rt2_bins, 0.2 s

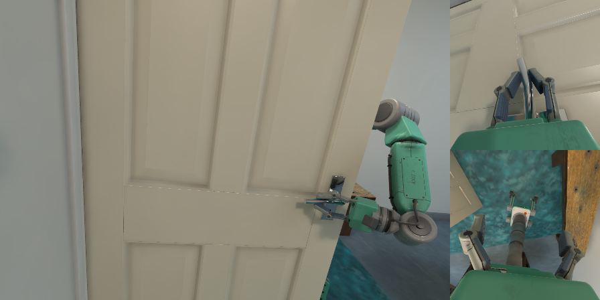R 400 19 1202, 0 0 -100, 0 -100 0, 116. L -11 811 1021, 99 -11 -2, 1 -3 100, 17. Base. Camera 54 1484 1310, 31 -91 -28, -92 -36 13

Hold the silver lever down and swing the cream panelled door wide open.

0 128 128 128 128 128 128 0 121 128 128 128 128 129 129 128 128 128
